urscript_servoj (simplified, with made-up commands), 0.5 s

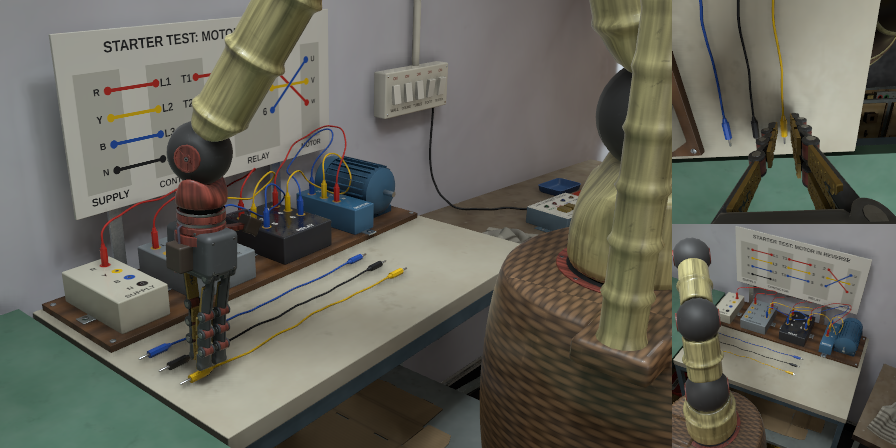R joints -33 16 51 81 6 30 -62, 488 318 43, 0 6 -100, -100 1 0, 19. Torso joints 303. Base. Camera -239 847 561, 63 -69 -35, -74 -67 -1
servoj([-0.5790, 0.2792, 0.8883, 1.4050, 0.1059, 0.5292, -1.0741])
rq_move(218)
set_torso([0.303])
set_base([0.000, 0.000, 0.0000])

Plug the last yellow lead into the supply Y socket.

servoj([-0.5746, 0.3133, 0.8984, 1.3847, 0.1275, 0.5099, -1.1068])
set_base([0.000, 0.000, 0.0003])
